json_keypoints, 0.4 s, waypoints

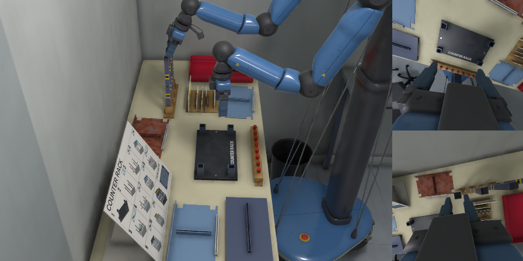R 673 -245 326, 40 -6 -92, -14 -99 0, 30. L 501 89 280, 0 0 -100, 0 -100 0, 94. Base. Camera 717 1419 1246, -7 -77 -63, -100 10 0
{"right": {"points": [625.6, -238.2, 435.9, 676.8, -220.4, 326.0, 669.7, -269.9, 326.0]}, "left": {"points": [500.7, 88.8, 399.7, 500.7, 31.8, 279.7, 500.7, 145.8, 279.7]}, "base": [0.0, 0.0, 0.000]}

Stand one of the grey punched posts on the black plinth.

{"right": {"points": [639.2, -241.0, 403.6, 688.9, -237.9, 294.0, 685.9, -257.6, 293.9]}, "left": {"points": [500.9, 88.8, 399.6, 500.8, 31.8, 279.6, 500.8, 145.8, 279.6]}}
